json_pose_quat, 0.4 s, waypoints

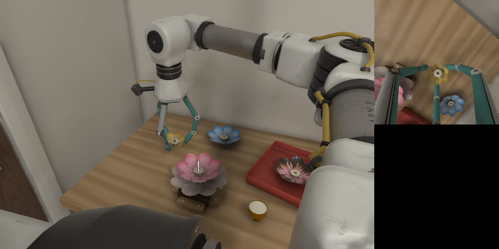R 579 85 68, 7 4 -100, 99 -12 6, 51, tips 0 -32 199, 27 16 199, -28 16 200. Camera 20 -143 487, 81 27 -52, 29 -96 -4
{"arm": {"position": [0.579, 0.085, 0.068], "rotation": [0.007, 0.747, 0.664, 0.039], "gripper": 0.051, "thumb": [0.000, -0.032, 0.199], "index": [0.027, 0.016, 0.199], "middle": [-0.028, 0.016, 0.200]}}

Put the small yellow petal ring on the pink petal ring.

{"arm": {"position": [0.527, 0.038, 0.132], "rotation": [0.008, 0.744, 0.665, 0.066], "gripper": 0.047, "thumb": [0.000, -0.030, 0.199], "index": [0.025, 0.015, 0.199], "middle": [-0.025, 0.015, 0.199]}}
